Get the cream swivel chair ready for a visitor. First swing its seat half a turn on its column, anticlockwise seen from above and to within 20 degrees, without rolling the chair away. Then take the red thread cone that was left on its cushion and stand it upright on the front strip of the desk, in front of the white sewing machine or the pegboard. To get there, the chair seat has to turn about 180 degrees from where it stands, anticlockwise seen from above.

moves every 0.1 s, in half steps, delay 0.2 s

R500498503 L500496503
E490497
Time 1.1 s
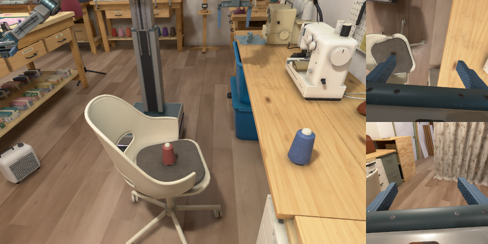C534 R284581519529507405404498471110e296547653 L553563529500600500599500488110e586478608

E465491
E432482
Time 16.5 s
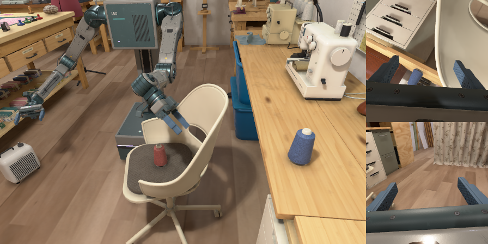C534 R283671519529507405404498471110e295637653 L492629428564562455526538589100e469621541

L425594592525508498500
L428594590525508498500
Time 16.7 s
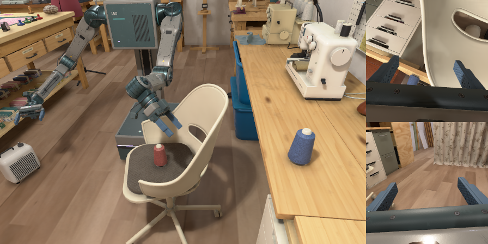C534 R283671519529507405404498471110e295637653 L485636435563565458528531591100e465626545

L432596591527510498500
L434598589527510498500
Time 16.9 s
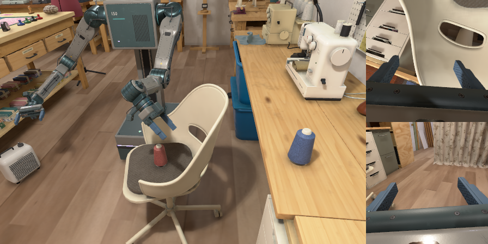C534 R283671519529507405404498471110e295637653 L479643443563567461530525592100e461631551

L437600584526514496500
L444600575524516495500
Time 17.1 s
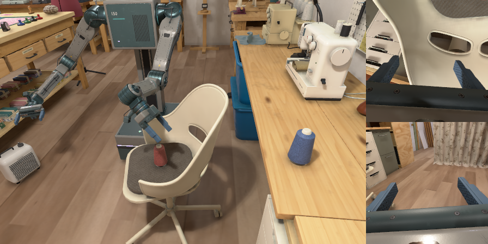C534 R283671519529507405404498471110e295637653 L473651450563569464533518593100e457636557

L460590558520518492500
L476574542517518490500
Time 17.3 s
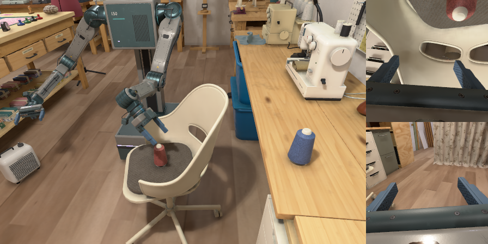C534 R283671519529507405404498471110e295637653 L468659456562571467537511592100e454639562

L488548524
L495524511
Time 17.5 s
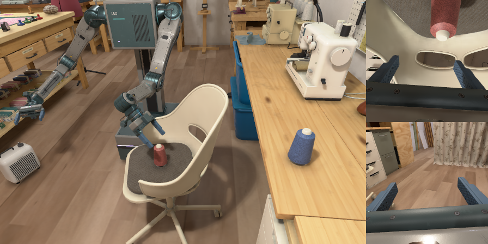C534 R283671519529507405404498471110e296637653 L465667461562572468542505591100e452642566

hold
hold
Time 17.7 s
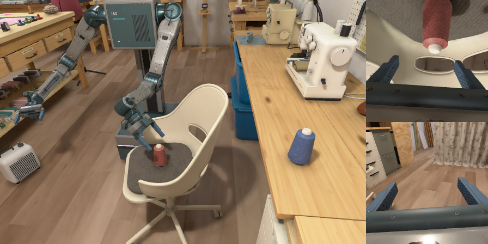C534 R283671519529507405404498471110e296637653 L464671463563571468545501589100e451643568

L502498500500500500500
hold
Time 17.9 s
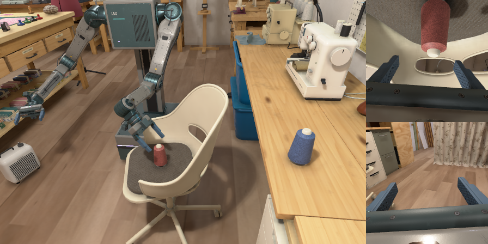C534 R283671519529507405404498471110e296637653 L464672463563571468545500589100e451643568

L504506501
L510522502
L516542502
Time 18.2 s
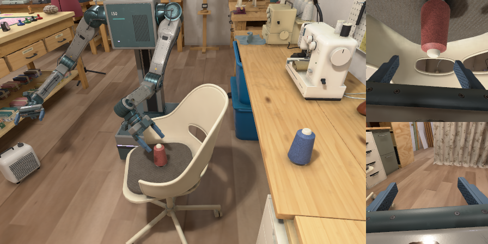C534 R283671519529507405404498471110e296637653 L464672463563571468545500589100e451643568

L522560501
L527570498
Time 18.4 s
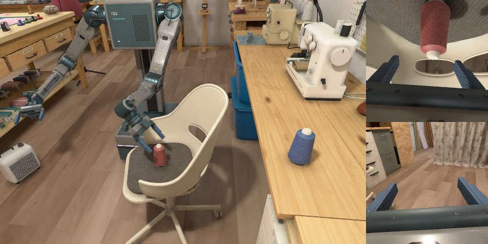C534 R283671519529507405404498471110e296637653 L465675463563571468545500589100e452643568

L530574497
L530568495
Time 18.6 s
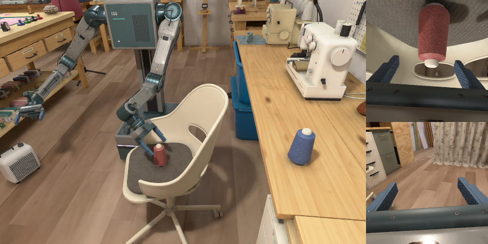C534 R283671519529507405404498471110e296637653 L467680463563571468545500589100e454644568

L526556494
L520540494
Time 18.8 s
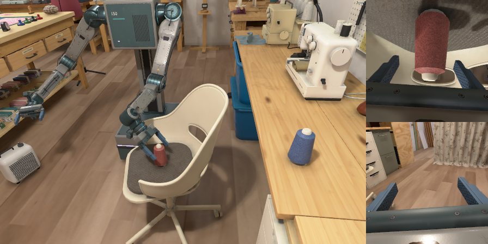C534 R283671519529507405404498471110e296637653 L469686462563571468545500589100e456644568

hold
hold
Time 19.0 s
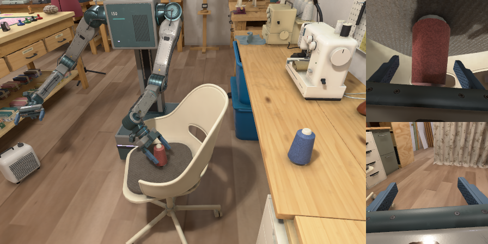C534 R283671519529507405404498471110e296637653 L471690462563571468545500589100e458644567

hold
hold
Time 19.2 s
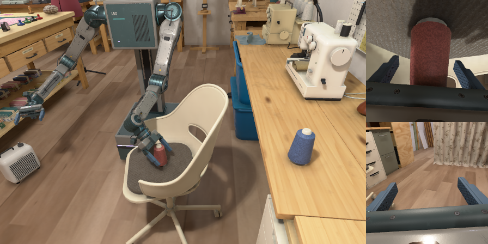C534 R283671519529507405404498471110e296637653 L471692461563571468545500589100e459644567

hold
hold
L501496502
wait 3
L501496502500500500460
L502496500500500500460
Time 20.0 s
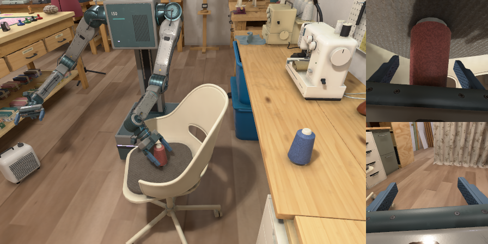C534 R283671519529507405404498471110e296637653 L471691462563571468545500589100e459645567

L502496500500500500460
L500498500
L500498500500500500460
L500498502500500500460
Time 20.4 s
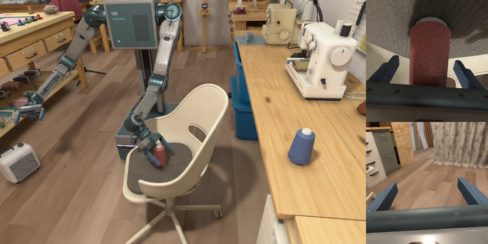C534 R283671519529507405404498471110e296637653 L471691462563571468545500589086e459645567

L501498502500500500460
L501498502500500500460
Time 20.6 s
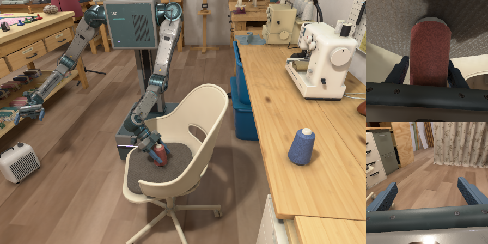C534 R283671519529507405404498471110e296637653 L471691462563571468545500589060e458644567

L502498500500500500490
L502498500500500500490
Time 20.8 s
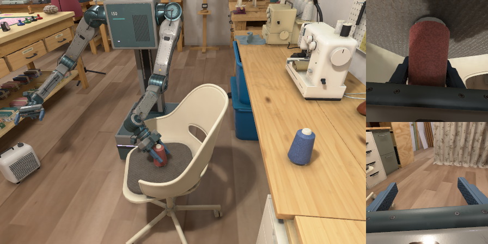C534 R283671519529507405404498471110e296637653 L471691462563571468545500589054e458645567

L502494500500500500490
L504476501
L506452501
L510418500498498500500
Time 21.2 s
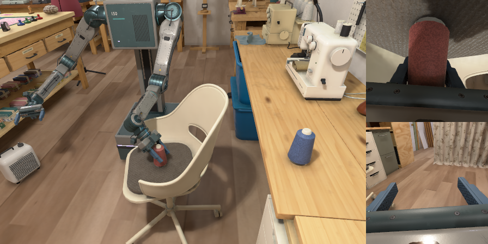C534 R283671519529507405404498471110e296637653 L471691462563571468545500589054e458645567

L516390502
L525368500
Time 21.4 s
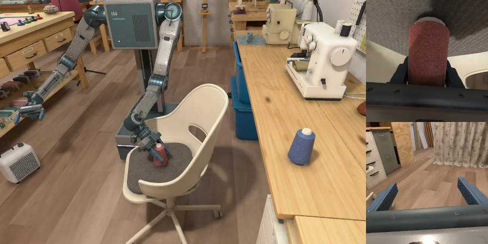C534 R283671519529507405404498471110e296637653 L472687462563571468546500589054e458645567

L535358500500500500500
L545354500500502500500
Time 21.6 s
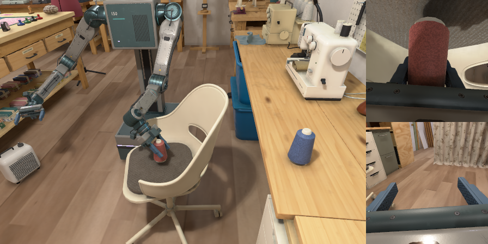C534 R283671519529507405404498471110e296637653 L473679461563570468545500589054e458645567

L551356500502504500500
L559358501502504500500
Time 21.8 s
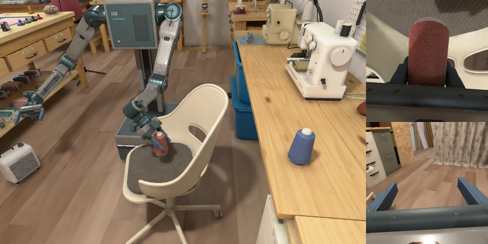C534 R283671519529507405404498471110e296637653 L476667461563570468545500589054e459644566

L566360501500504500500
L570362500500506500500
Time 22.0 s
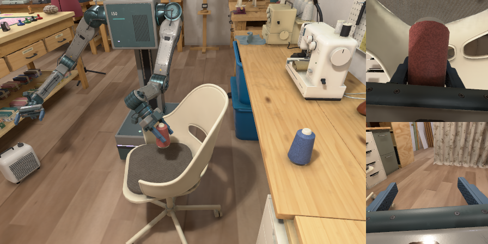C534 R283671519529507405404498471110e296637653 L480656461563571467546500589054e461643564

L576364501500506500500
L580368500500506500500
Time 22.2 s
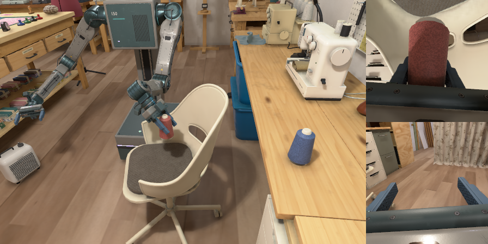C534 R283671519529507405404498471110e296637653 L485645461562571466548500588054e465642561

L586372501500506500500
L592376503
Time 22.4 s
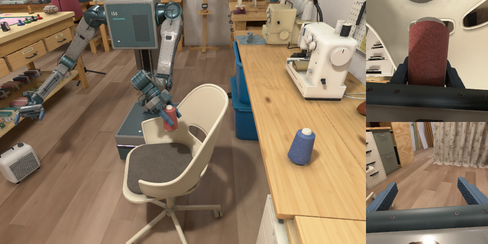C534 R283671519529507405404498471110e296637653 L491634461561571465549500587054e469639557

L597380506498504500500
L605386508498504500500
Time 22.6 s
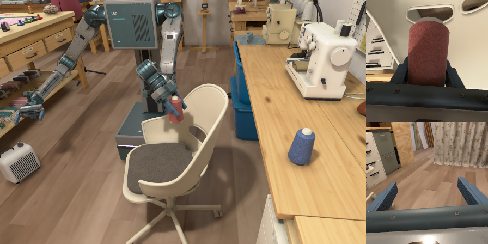C534 R283671519529507405404498471110e296637653 L497624461561571464551500586054e475637553

L611392509
L619402511
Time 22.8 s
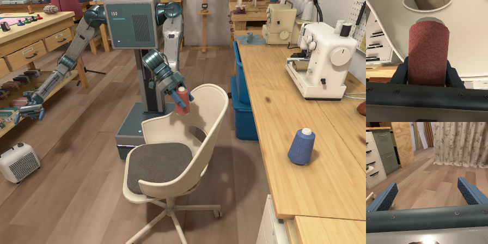C534 R283671519529507405404498471110e296637653 L505615461560571463552500586054e482633549

L624410512
L632422516
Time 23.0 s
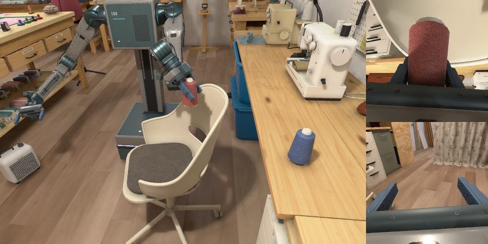C534 R283671519529507405404498471110e296637653 L514606462560570462553500585054e491630546

L637432519500498500500
L642446525
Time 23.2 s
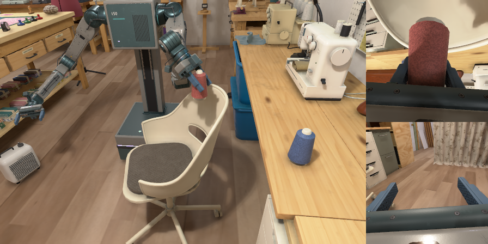C534 R283671519529507405404498471110e296637653 L524600463560570462553500585054e501626544

L646460528500496500500
L649474530500494500500
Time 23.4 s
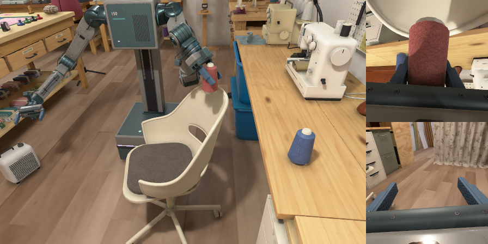C534 R283671519529507405404498471110e296637653 L535594464560570463552500585054e512622544

L650486533500494500500
L650500537500494500500
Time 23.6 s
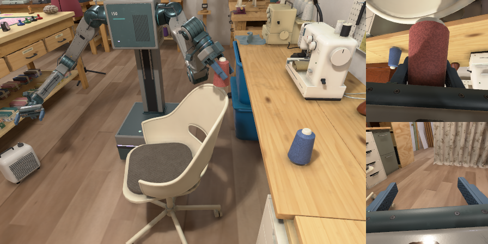C534 R283671519529507405404498471110e296637653 L546591466561570463552500586054e523619547

L647512540500494500500
L644524542500492500500
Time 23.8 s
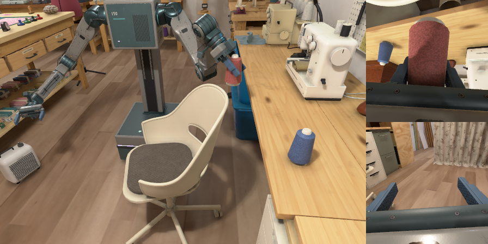C534 R284671519529507405404498471110e296637653 L558591468561571465550500587054e533617551

L640536543500492500500
L636548544500492500500
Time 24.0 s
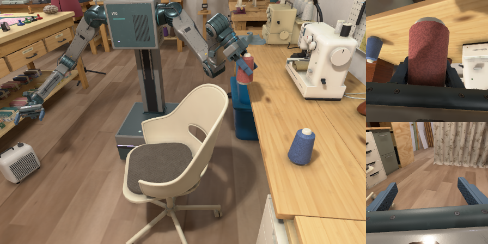C534 R284671519529507405404498471110e296637653 L570592471562571466548500587054e544615557

L629560544500492500500
L617572544498492500500
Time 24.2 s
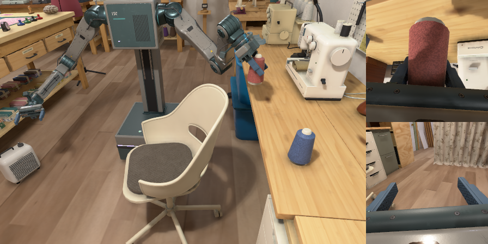C534 R284671519529507405404498471110e296637653 L581595474563571467546500589054e552613565

L604582538498492500500
L577580530500492500500
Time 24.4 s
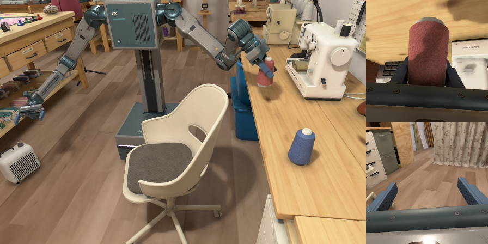C534 R284671519529507405404498471110e296637653 L592601478564571469544500590054e560611572

L552570522
L526546512500496500500
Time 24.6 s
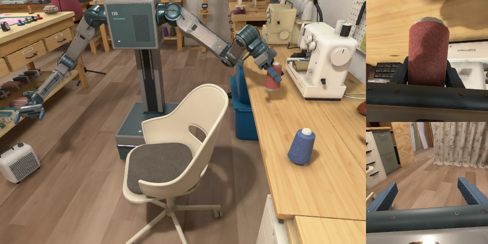C534 R284671519529507405404498471110e296637653 L600608481565570470542500591054e564610579

L511524507
L503506505
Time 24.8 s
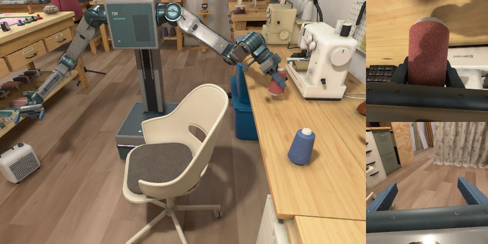C534 R284671519529507405404498471110e296637653 L604613482565570471541500591054e565611581

hold
hold
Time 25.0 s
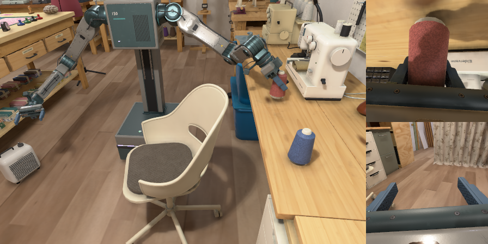C534 R284671519529507405404498471110e296637653 L605615483565570471540500592054e565611582

hold
hold
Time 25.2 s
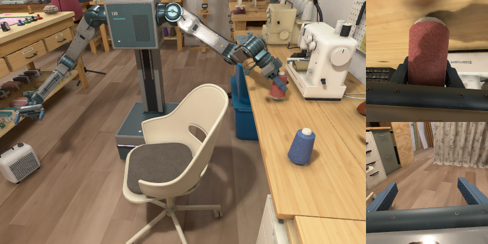C534 R284671519529507405404498471110e296637653 L605616483565570471540500592054e566611582

hold
L498494501
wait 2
L498496501
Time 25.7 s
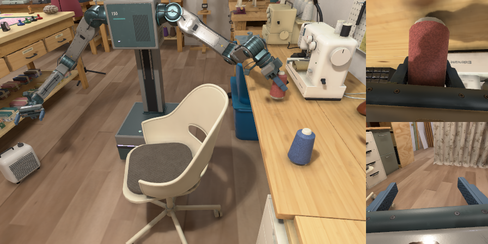C534 R284671519529507405404498471110e296637653 L605615483565570471540500592054e566611582

hold
hold
L500500502
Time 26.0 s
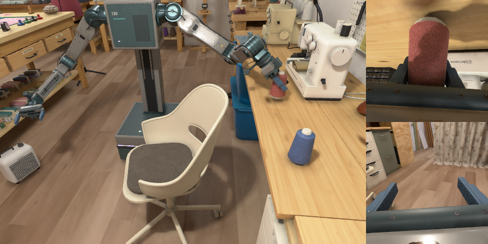C534 R284671519529507405404498471110e296637653 L605615483565570471540500592054e565611582

L500504502
L500508502
L500510502
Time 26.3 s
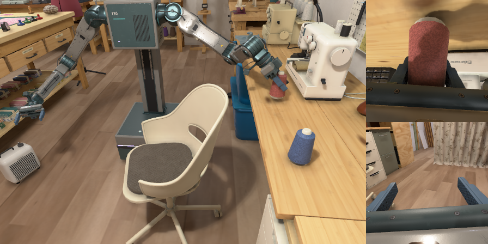C534 R284671519529507405404498471110e296637653 L605616483565570471540500592054e565611582

L500512502
L500512502
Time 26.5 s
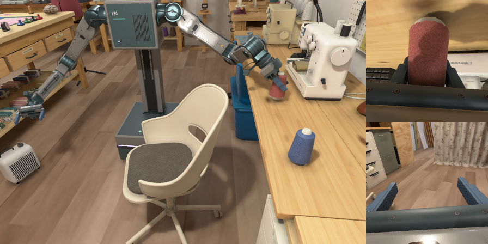C534 R284671519529507405404498471110e296637653 L605617483565570471540500592054e565612582

L500512502
L500512502
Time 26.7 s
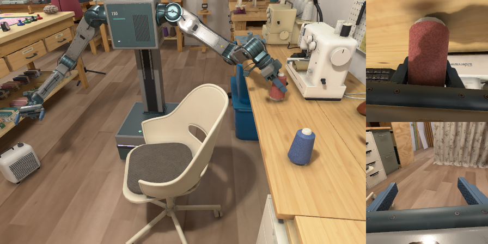C534 R284671519529507405404498471110e296637653 L605618483565570471540500592054e565612583

L500512502
L499512504
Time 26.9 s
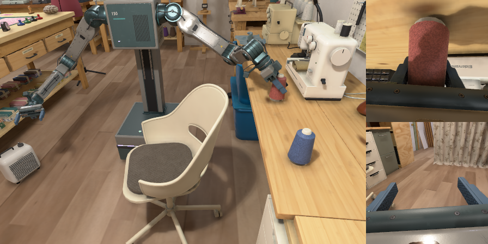C534 R284671519529507405404498471110e296637653 L605619482565570471540500592054e565612583

L500496502
hold
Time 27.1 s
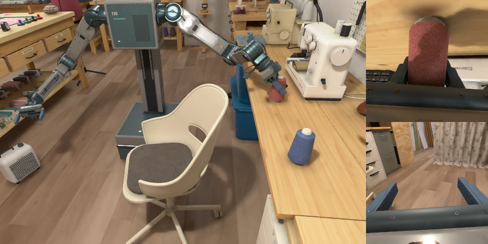C534 R284671519529507405404498471110e296637653 L605620482565570471540500592054e565613583

hold
hold
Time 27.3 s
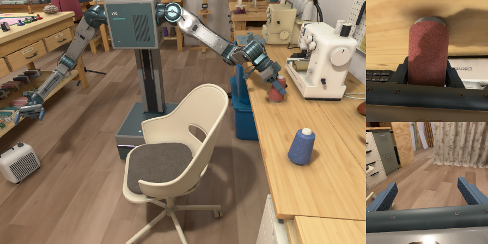C534 R283671520529507405404498471110e296637653 L605620483565570471540500592054e565613583

hold
hold
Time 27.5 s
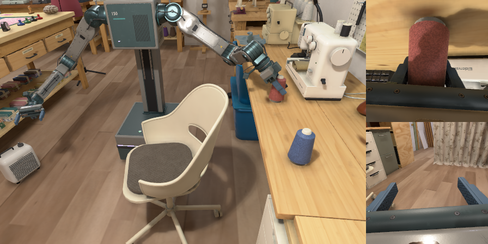C534 R284671519529507405404498471110e296637653 L605620482565570471540500592054e565613583

L499496504500500500540
L499496504500500500540
L499494504500500502540
L500494502500500502540
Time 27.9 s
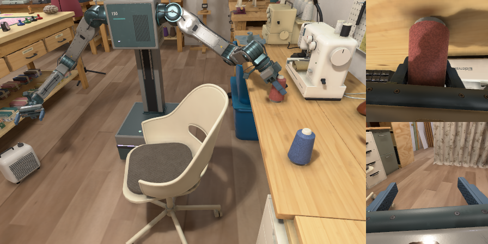C534 R284671519529507405404498471110e296637653 L605620483565570471540500592055e565613583

L500492502500500500524
L500484502503498497500
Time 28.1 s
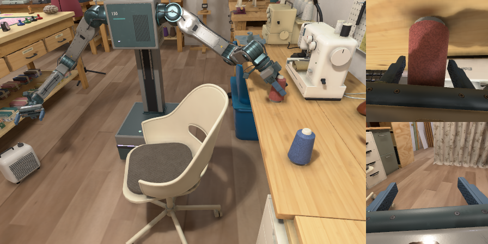C534 R284671519529507405404498471110e296637653 L605619483565571471540500592094e565612583

L498468501504498493500
L490440506
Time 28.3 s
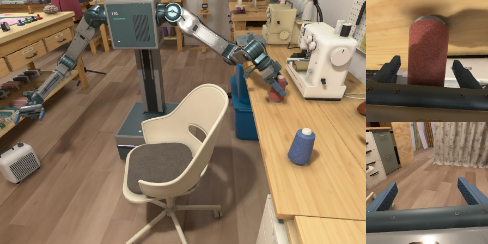C534 R284671519529507405404498471110e296637653 L605619483565570472540500592100e565612583

L479414512
L462396522500500500500
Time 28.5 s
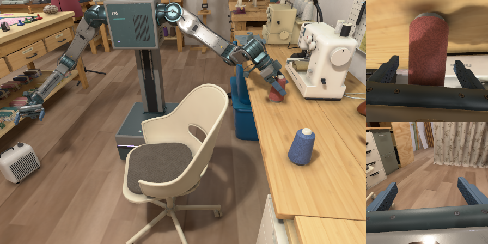C534 R284671519529507405404498471110e296637653 L604616483567569473539498592100e564612581

L446388529499500504500
L435392532
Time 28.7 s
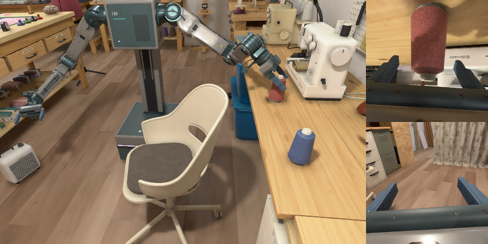C534 R284671519529507405404498471110e296637653 L602608484567569473539498592100e565610580

L434400530497500503500
L443418524497500503500
